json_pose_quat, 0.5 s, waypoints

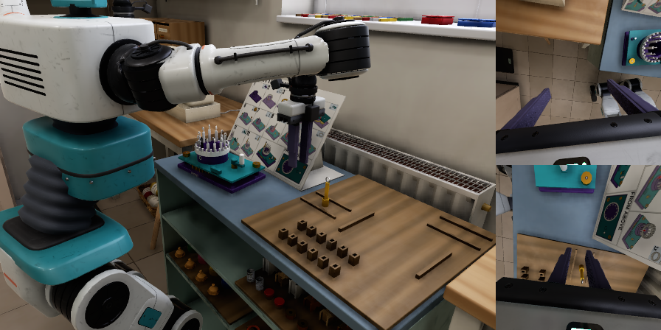R 453 -303 839, 0 0 -100, 98 -22 0, 32. L 399 324 1007, 0 0 -100, 0 -100 0, 128. Base. Camera -358 -750 1236, 73 55 -41, 61 -79 1
{"right": {"position": [0.453, -0.303, 0.839], "rotation": [0.002, 0.781, 0.624, -0.001], "gripper": 0.032}, "left": {"position": [0.399, 0.324, 1.007], "rotation": [0.001, 1.000, 0.000, 0.000], "gripper": 0.128}, "base": [0.000, 0.000, 0.000]}

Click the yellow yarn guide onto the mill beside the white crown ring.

{"right": {"position": [0.458, -0.391, 0.838], "rotation": [0.001, 0.798, 0.602, 0.000]}, "left": {"rotation": [0.000, 1.000, 0.000, 0.000]}}
